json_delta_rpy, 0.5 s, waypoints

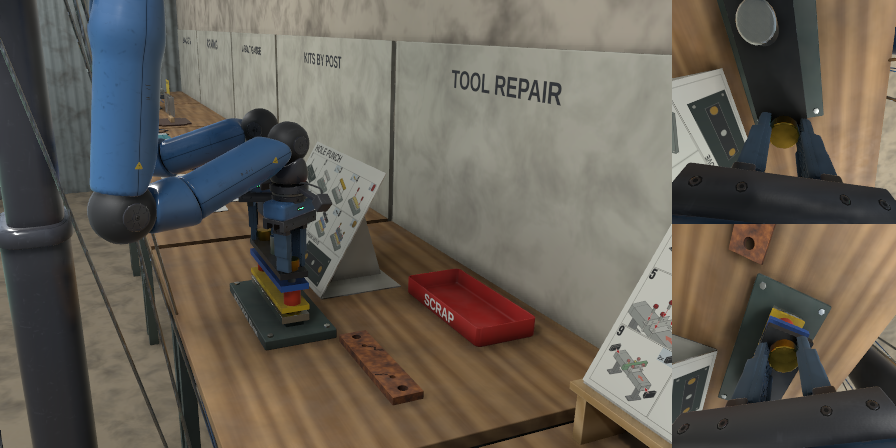R 311 -128 144, 0 0 -100, -83 -55 0, 30. L 313 62 145, 0 0 -100, -93 36 0, 30. Base. Camera -29 -1218 569, 35 89 -29, 93 -37 0

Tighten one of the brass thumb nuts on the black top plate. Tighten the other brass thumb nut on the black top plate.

{"right": {"position": {"x": -0.8, "y": -0.5, "z": 0.0}, "rotation": {"roll": 0.0, "pitch": 0.0, "yaw": -60.0}, "grip": 0.00}, "left": {"position": {"x": -0.2, "y": 0.2, "z": -0.2}, "rotation": {"roll": 0.0, "pitch": 0.0, "yaw": -59.8}, "grip": 0.00}}
